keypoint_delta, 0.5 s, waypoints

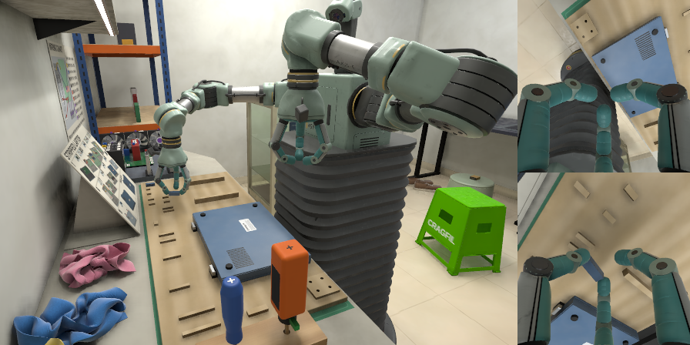R -283 390 940, -4 100 4, 81 1 58, 37, tips 0 -28 147, 21 12 146, -24 14 147. L 83 191 598, 0 100 0, -92 0 -38, 19, tips 0 17 132, 15 -9 133, -15 -9 133. Base. Camera 467, 0 33 94, 100 0 0

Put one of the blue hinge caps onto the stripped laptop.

R536500430535501477456498515t500502499i500500500m501499500 L500500500504500501496500498t500500500i500500500m500500500 B500500500
